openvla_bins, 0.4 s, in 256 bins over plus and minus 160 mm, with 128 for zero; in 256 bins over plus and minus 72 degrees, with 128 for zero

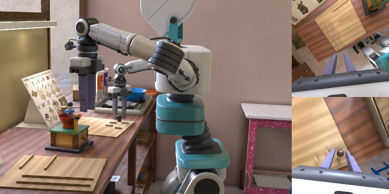R -142 106 2259, -3 98 19, 75 -11 66, 46. L -192 33 1375, -3 98 19, 46 -16 87, 30. Base. Camera 573, 3 -98 -19

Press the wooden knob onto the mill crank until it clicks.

128 125 127 128 128 128 27 128 128 128 128 128 128 59 128 128 128
